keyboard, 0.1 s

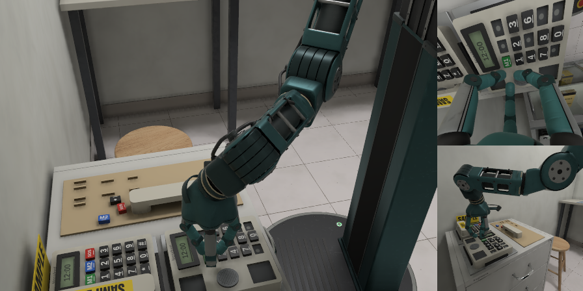R -16 615 531, 1 100 -4, 87 -3 -49, 16, tips 0 -17 153, 14 8 152, -14 8 152. Base. Camera 696, 0 58 81, 100 0 0

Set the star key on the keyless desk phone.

> a19 w18 k1 q1 z11
